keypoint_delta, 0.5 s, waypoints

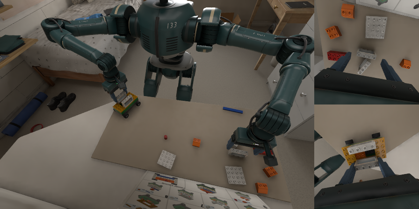R -236 555 498, -1 100 0, -61 0 -79, 63. L 292 576 204, 0 100 0, -97 0 25, 88. Base. Camera 653, -6 79 61, 100 7 0

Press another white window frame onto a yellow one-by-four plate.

R500501500509499512491499488 L500501500 B500500500
